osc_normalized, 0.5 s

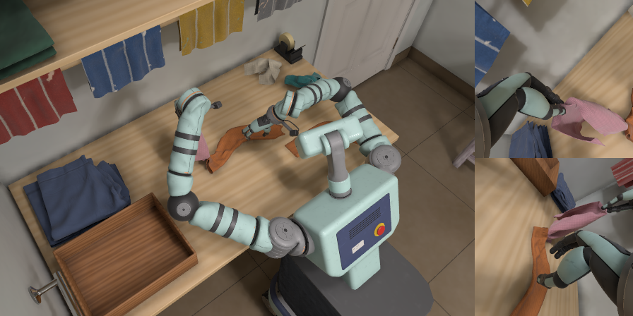R 504 55 949, 21 -9 -97, 44 90 1, 43, tips 12 11 104, 18 68 105, 3 67 105. L 632 256 1052, 2 0 -100, -100 2 -2, 0, tips 13 -30 105, 18 -41 105, 3 -39 106. Base. Camera -122 625 2052, 44 -34 -83, -60 -80 2

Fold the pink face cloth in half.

[-0.001, -0.009, 0.001, 0.048, 0.101, -0.087, -0.09, 0.000, 0.000, 0.000, 0.000, 0.000, 0.000, 0.000, 0.000, 0.000, 0.267, -0.012, -0.388, -0.006, -0.014, -0.143, 1.00, 0.000, 0.000, 0.000, 0.000, 0.000, 0.000, 0.000, 0.000, 0.000, 0.000, 0.000, 0.000]
